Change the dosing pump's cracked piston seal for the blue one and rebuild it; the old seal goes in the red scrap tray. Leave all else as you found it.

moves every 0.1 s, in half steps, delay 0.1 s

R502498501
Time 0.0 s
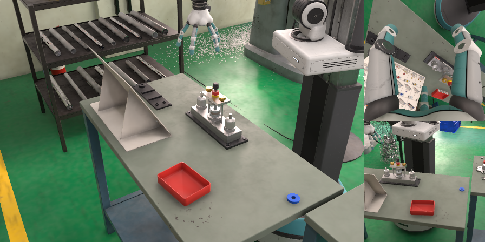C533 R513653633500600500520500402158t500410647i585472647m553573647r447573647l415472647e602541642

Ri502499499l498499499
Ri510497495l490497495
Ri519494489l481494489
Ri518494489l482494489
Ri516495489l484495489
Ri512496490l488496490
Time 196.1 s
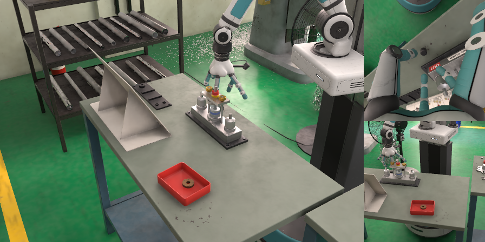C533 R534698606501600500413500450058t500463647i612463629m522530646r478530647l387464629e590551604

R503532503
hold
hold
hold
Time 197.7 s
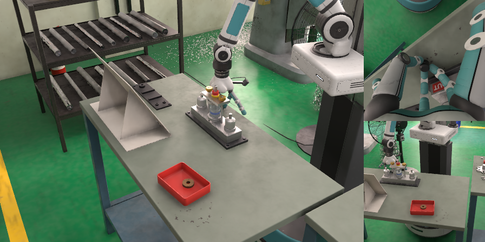C533 R534714606500600500413500450018t500484645i611464630m510515646r490513645l389464631e579560605

R500494500t500505498i494502505m497496498r502497499l506502505
R500472500t500504498i494502505m498496498r502498499l506502505
R502444500i494502504l506502505
R504418499t500504498i494502504m499497499r502498499l503501502
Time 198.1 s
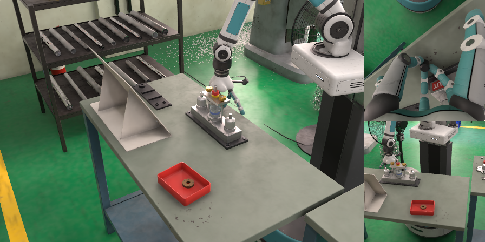C533 R533712606500600500413500450017t500484646i604466636m510514646r490513646l396466637e580559604

R501402496i494502504l499500500
R497398486i495502503r501498499
R495400477m498496498l499500499
R491404461m497496498r502497499l500500499
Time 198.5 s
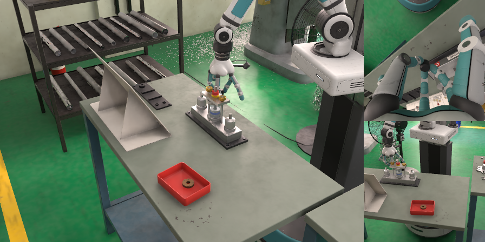C533 R533692604500600500413500450018t500484646i597468641m511515646r491514646l397467638e595548603

R486410450i498501501
R483422436i498501501l498499498
R481434426r502497498
R478450417
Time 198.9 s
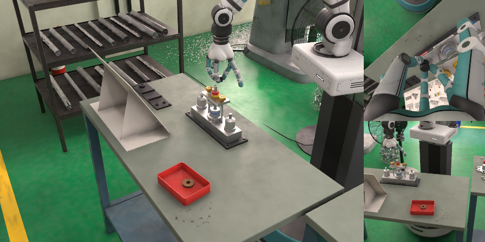C533 R530673593500600500413500450018t500483646i594470642m510515646r491513646l402468641e607543600

R476464415
R481482428
R488496449
R494502475m498496498r501498499
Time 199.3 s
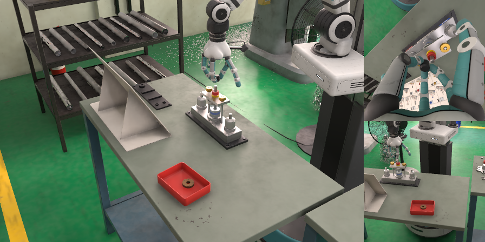C533 R525665576500600501413500450017t500483646i594470643m510514646r491513646l403468642e607544595

Rt500503499i502499499m499497499l494498496
Ri504498498l493498495
Rr501499499l493498495
Rt500505498i504498498m498496498r502498499l495498496
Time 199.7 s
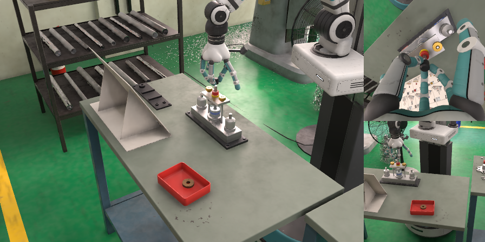C533 R524665572500600500413500450018t500483646i595469642m511514646r490513646l400467640e605544594

R500508502t500510494i502499499m495492495r504494496l496499497
R502518501t500515491i499501501m492488492r507490493l499500499
R502522501i496502502l501500500
R503520503i495502503r507490494l502501501
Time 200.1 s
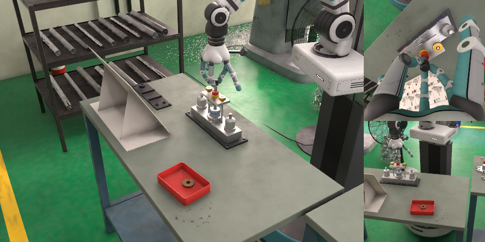C533 R524667572500600500413500450016t500485646i598468640m510514646r491513645l397467638e604545593

R501516504i495501502
R500510502i495501503l498500499
R502510501
R502514501t500516490i497501502m492487491r507490493l497499498
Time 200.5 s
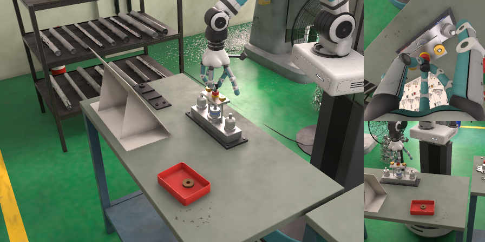C533 R524671572500600500413500450015t500485645i593470643m510514646r492512645l404469642e602546593

Rt500518489m491485491r508488492
Rt500520488i499500500m490484490r509487491
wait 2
R502504501i500501500
R502496501
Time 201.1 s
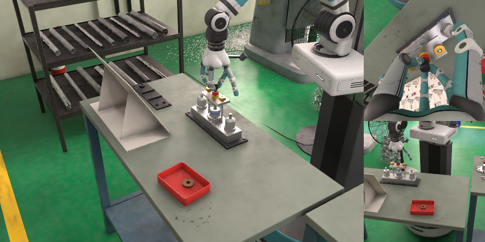C533 R524671572500600500413500450014t500485645i590470645m509514645r492512645l401468640e602546593

R502492501
R502488501
R502486501t500517489i499500500m491484490r508488492
Rt500519487m490483488r509487491
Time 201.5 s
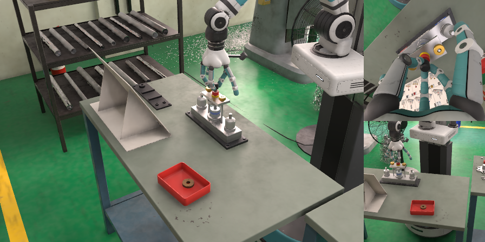C533 R524670572500600500413500450015t500485646i590471645m509514646r492512645l401468640e602545593

hold
hold
R500504502
R500510502
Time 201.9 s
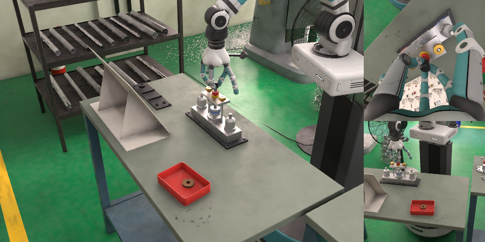C533 R524670572500600500413500450015t500485645i589471645m509514646r492512645l401468640e603545593

hold
R503500503
Rt500517489m492484490r508488492l501500500
Rt500513492m494487492r505491495
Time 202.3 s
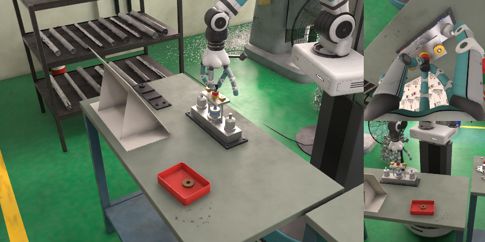C533 R524671572500600500413500450015t500485645i589471645m509514646r492512645l401468640e602546593

Rt500510494m495490494r504493496
R502500501500498500500t500504498m498497498r502498499l499500500
Rt500501500m500501500r500501500l500500501
Rt500500499l499500500
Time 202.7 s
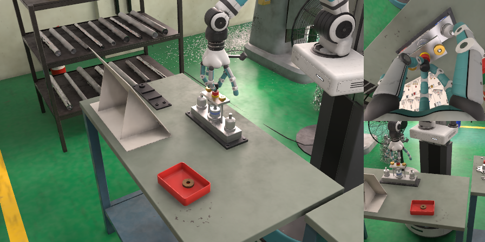C533 R524671572500600500414500450016t500484646i589471645m510514646r491512645l401468640e602546593

Rm500501500r500501500
Rt500499500m501500500r500501500
Rt500497500i502499499m502502500r498503500
Rt500492500i509497495m505506500r495507500l495498496
R502494501t500487500i513496492m507509500r493509500
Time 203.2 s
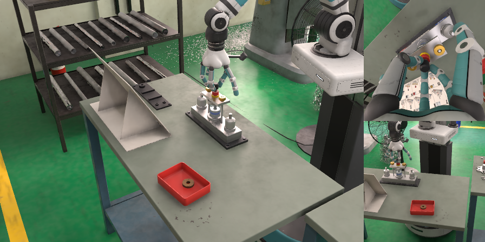C533 R524671572500600500414500450020t500482646i589471645m511516646r490514646l400468640e602546593

R502470501t500486501i517494489m508510501r492510501l490497492
R505444505t500488501i515495490m508510501r492510501l491497492
R522424515t500489501i509497494m508510501r492510501
R543416527t500489500i506498495m507510500r492510500l496499497
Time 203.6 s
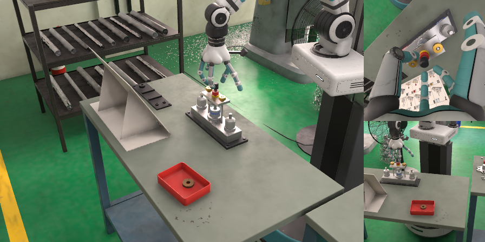C533 R525665572500600500414500449047t500467646i605466635m518526647r482525646l394466635e606544594

R560416535t500489500i504499497m507510500r492510500l496499496
R565424540t500491500m505507500r494508500l496499497
R558446536r496506500l496498496
R543470527r498503500
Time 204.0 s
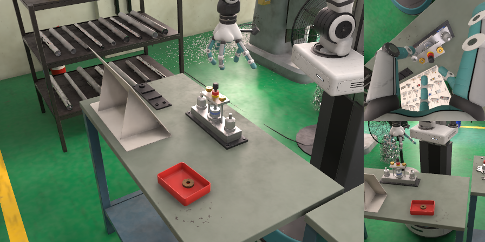C533 R536648579499600500414499449074t500454647i612464630m526537647r474536646l391465632e625538599

R522488515l498499498
R506496507
hold
hold
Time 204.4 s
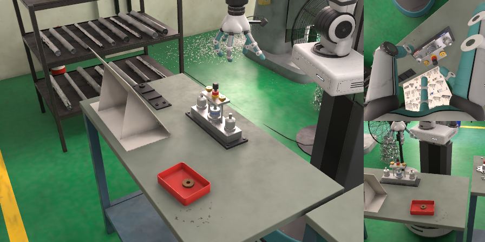C533 R542644582500600500414500449079t500452647i613464629m527538647r472539646l388463630e632538601

hold
R502498501
hold
hold
